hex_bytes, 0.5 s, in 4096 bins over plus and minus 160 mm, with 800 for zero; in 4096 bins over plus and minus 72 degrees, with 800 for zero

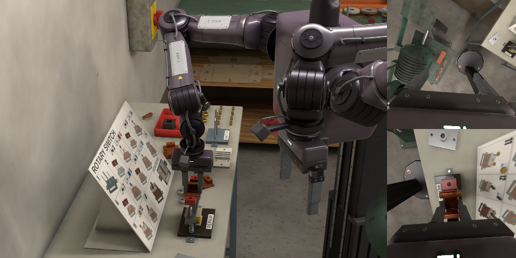R -20 941 1393, 0 100 0, -99 0 14, 29. L 186 622 912, 0 100 0, -27 0 96, 110. Base. Camera 1068, -1 47 88, 100 2 0

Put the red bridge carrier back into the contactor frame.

7FE8078508037F97FACDD80080A7FD800800800000800800800
